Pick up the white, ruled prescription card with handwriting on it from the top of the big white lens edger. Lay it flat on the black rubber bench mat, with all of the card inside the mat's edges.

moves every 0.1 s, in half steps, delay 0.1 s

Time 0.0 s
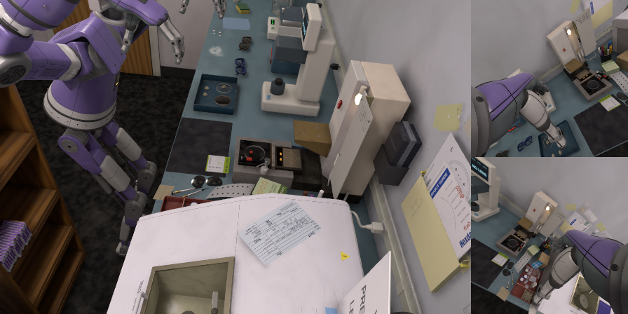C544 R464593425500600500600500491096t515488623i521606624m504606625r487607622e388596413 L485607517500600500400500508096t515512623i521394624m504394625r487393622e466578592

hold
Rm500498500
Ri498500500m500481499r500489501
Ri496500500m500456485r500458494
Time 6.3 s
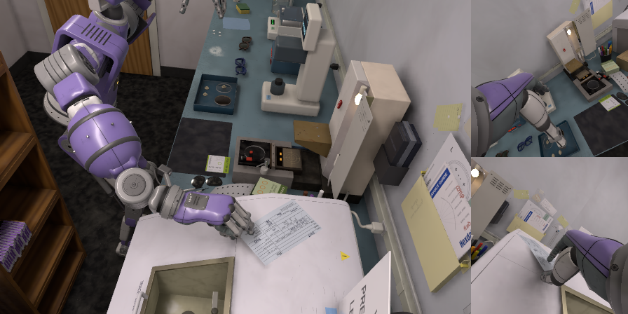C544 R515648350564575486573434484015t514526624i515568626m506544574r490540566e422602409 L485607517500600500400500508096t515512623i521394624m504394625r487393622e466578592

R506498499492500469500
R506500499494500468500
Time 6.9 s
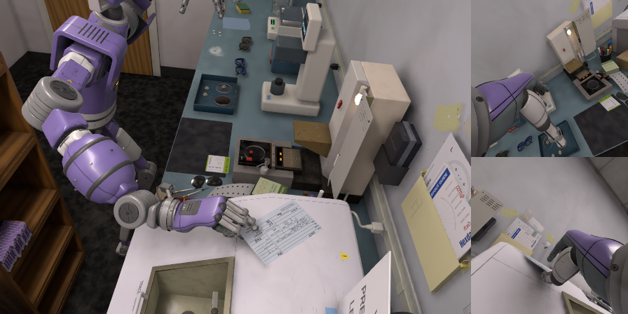C544 R518646349584550481549414489014t515526624i515568626m506544574r490540566e413618403 L485607517500600500400500508096t515512623i521394624m504394625r487393622e466578592

R516494496
R514496498
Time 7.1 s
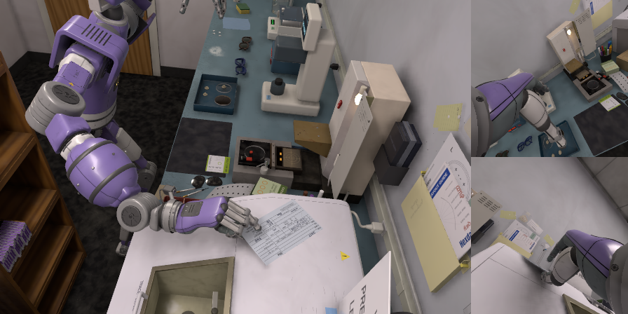C544 R520645349586547481546412490015t515526624i515568626m506544574r490540566e415620403 L485607517500600500400500508096t515512623i521394624m504394625r487393622e466578592

R508498499
hold
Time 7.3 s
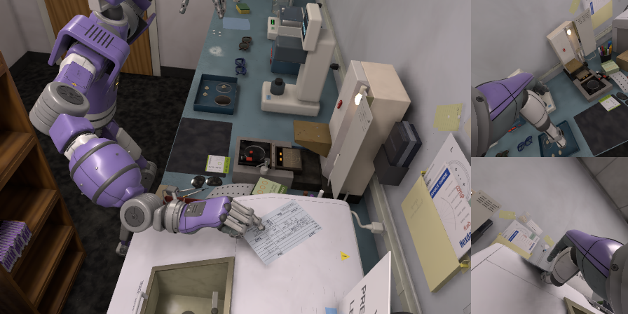C544 R521644348586547481546412490015t515526624i515568626m506544574r490540566e416620403 L485607517500600500400500508096t515512623i521394624m504394625r487393622e466578592

R500500500
Rt500502500i500497500
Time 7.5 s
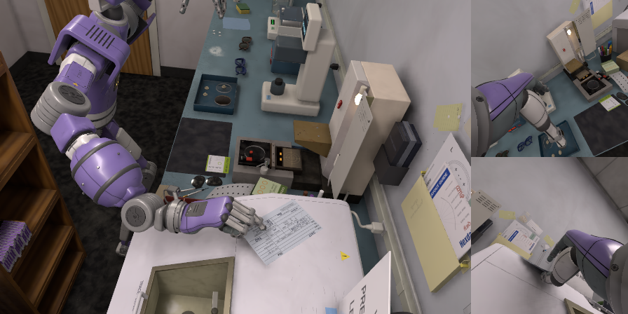C544 R521644348586547481546412490015t515525624i515568626m506544574r490540566e417620403 L485607517500600500400500508096t515512623i521394624m504394625r487393622e466578592

Rt500504500i500494500
Rt500504500
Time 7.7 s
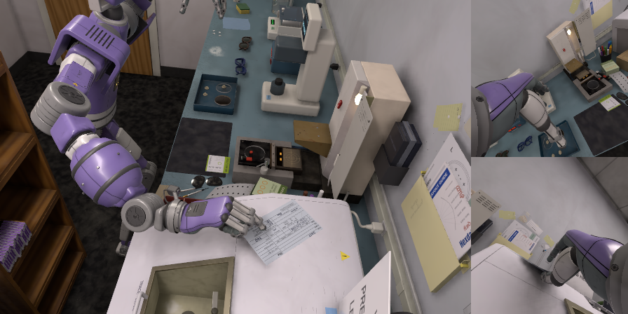C544 R521644348586547481546412490014t515526624i515566626m506544574r490540566e417620403 L485607517500600500400500508096t515512623i521394624m504394625r487393622e466578592

R500500500t500504500i500494500
Rt500504500i501494500
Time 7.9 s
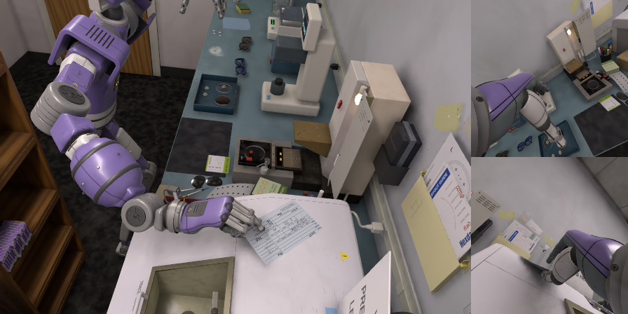C544 R521644348586547481546412490010t515528624i515563626m506544574r490540566e417620403 L485607517500600500400500508096t515512623i521394624m504394625r487393622e466578592

Ri501494500
Rt500504500i501494500
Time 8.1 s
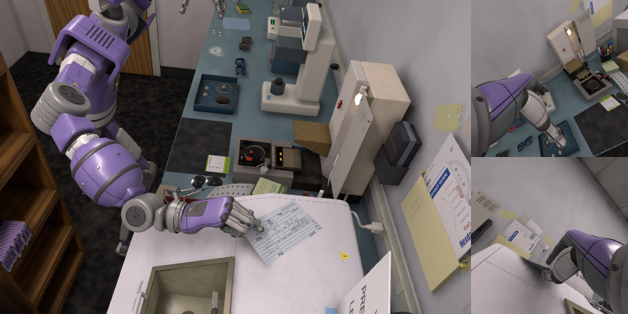C544 R521644348586547481546412490005t515531624i516559626m506544574r490540566e417620403 L485607517500600500400500508096t515512623i521394624m504394625r487393622e466578592

Rt499504500i500494500
Rt499504500i500494499
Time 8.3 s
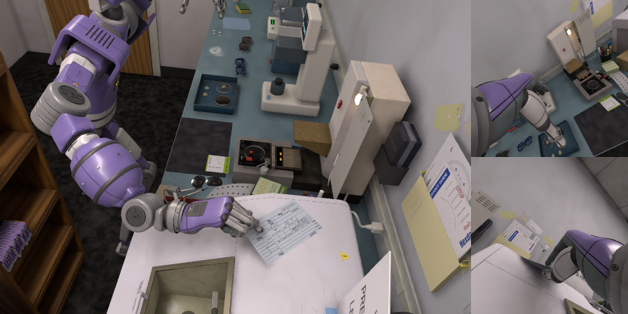C544 R521644348586547481546412490001t515533624i516555626m506544574r490540566e417620403 L485607517500600500400500508096t515512623i521394624m504394625r487393622e466578592

Rt500504500i501493498
Rt500504500i501494498
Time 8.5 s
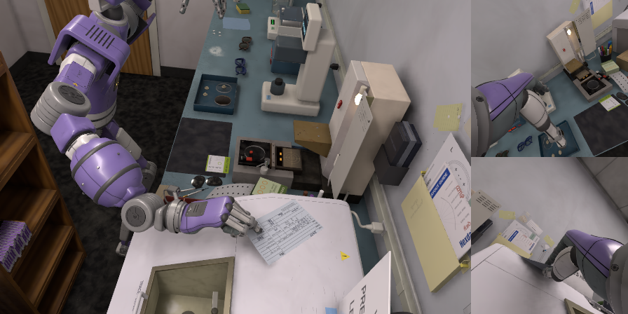C544 R521644348586547481546412490000t515536624i517551625m506544574r490540566e417620403 L485607517500600500400500508096t515512623i521394624m504394625r487393622e466578592

Rt500504500i500497499
Rt500505500
Rt500506499
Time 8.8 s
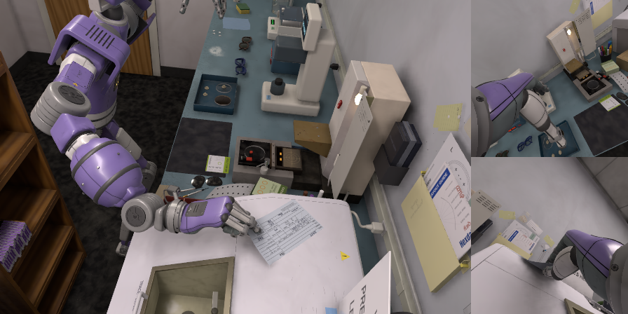C544 R521644348586547481546412490000t515537625i517550625m506544574r490540566e417620403 L485607517500600500400500508096t515512623i521394624m504394625r487393622e466578592

Rt500507500
Ri500498500
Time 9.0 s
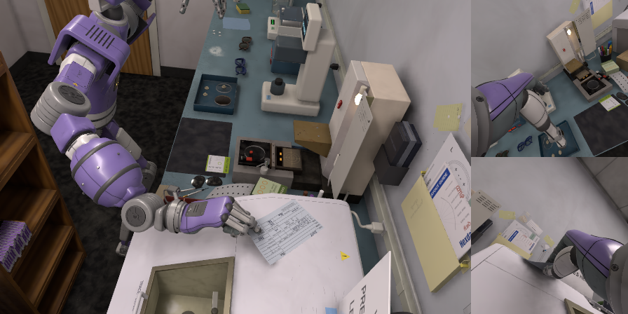C544 R521644348586547481546412490000t515538625i517551625m506544574r490540566e417620403 L485607517500600500400500508096t515512623i521394624m504394625r487393622e466578592

Rt501507498i501495499m500500499r500500499
Rt501507497i501493498m500500497r500500497
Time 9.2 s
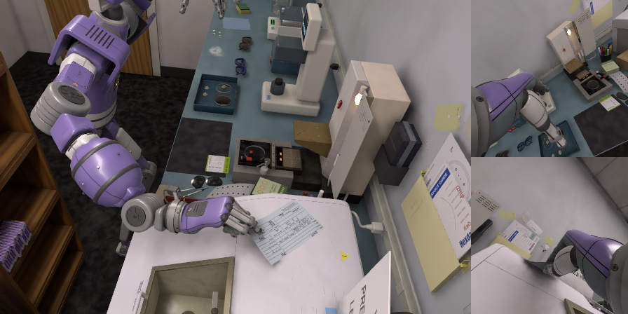C544 R521644348586547481546412490000t514539626i516552626m506544574r490540566e417620403 L485607517500600500400500508096t515512623i521394624m504394625r487393622e466578592

Ri501493498
Rm500500497r500500497
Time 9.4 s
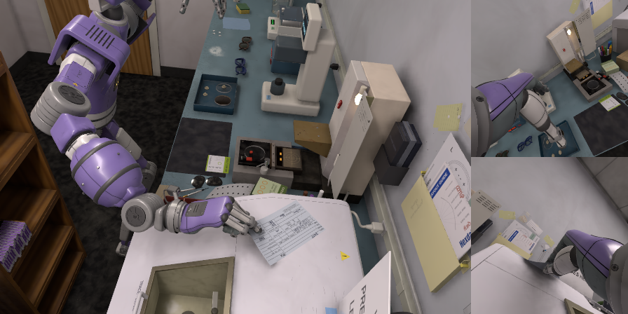C544 R521644348586547481546412490000t514539626i517552626m506544573r490540565e417620403 L485607517500600500400500508096t515512623i521394624m504394625r487393622e466578592

R500498500m500500497r500501498 L500498500
R498484500r500501498e483508496 L496486500500500498500e515506492
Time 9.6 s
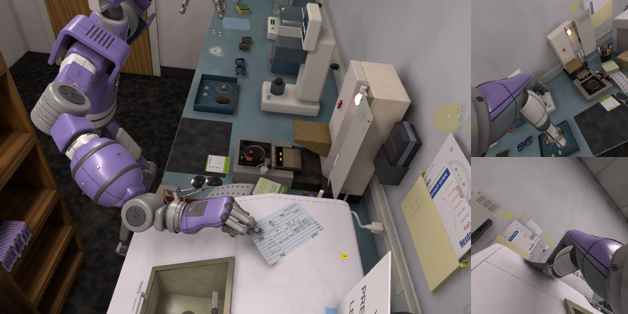C544 R521644348586547481546412490000t514538625i517551626m506544571r490540563e417620403 L485607517500600500400500508096t515512623i521394624m504394625r487393622e466578592

R498464500500500498500m500500498e475506495 L492468501e526504485
R496450498500500496500e484484498 L494456499500500498500e520494484
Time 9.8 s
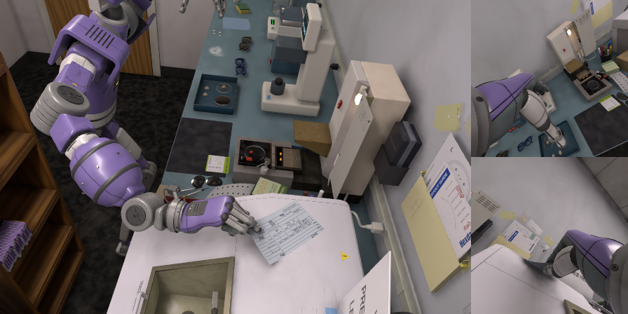C544 R521643348586547481546412490000t514538625i517551625m506544569r490541561e416620403 L485606517501600500400501508096t515512623i521394624m504394625r487393622e467579592

R496458498e496466502 L500462500e513490487
R502482502500500502500e506472503 L506482501500500502500e515502488
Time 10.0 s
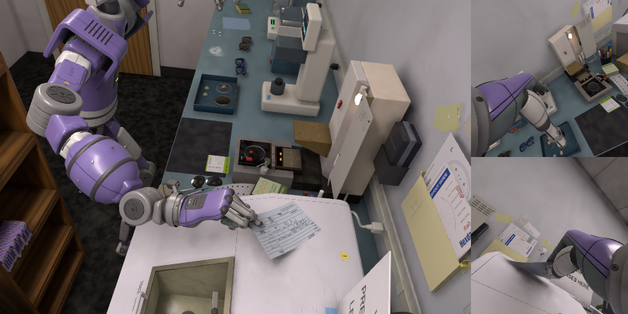C544 R521637348587546481545411490000t514538625i517551625m506544568r490541561e413619402 L484600517502600499400502508096t515512623i521394624m504394625r487393622e469578590

R504504502500500504500e508490503 L510498501500500504500e515512490
R504514500e504502502 L508508499e511512493
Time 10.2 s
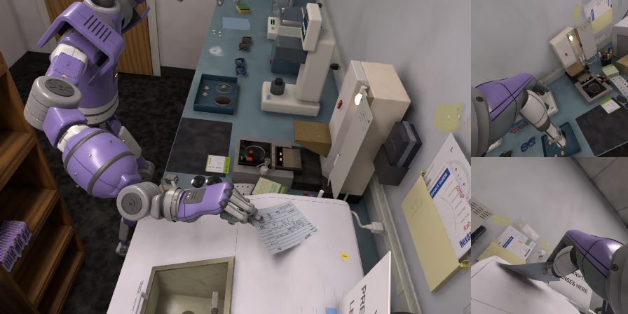C544 R521634348587546481545411490000t514538625i517551625m506544568r490541561e414616403 L484598517501600499400501508096t515512623i521394624m504394625r487393622e471577589

Le504504496
hold
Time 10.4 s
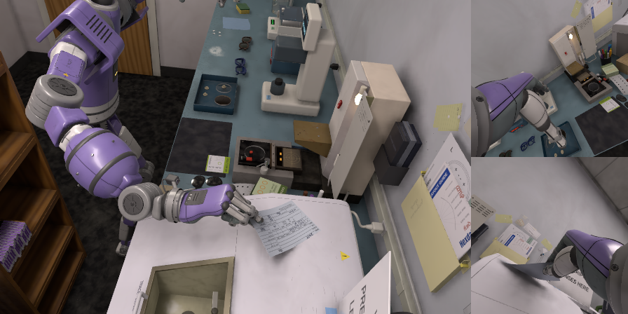C544 R521636348586547481546412490000t514538625i517551625m506544568r490541561e415616403 L485599517500600500400500508096t515512623i521394624m504394625r487393622e472579588

hold
hold
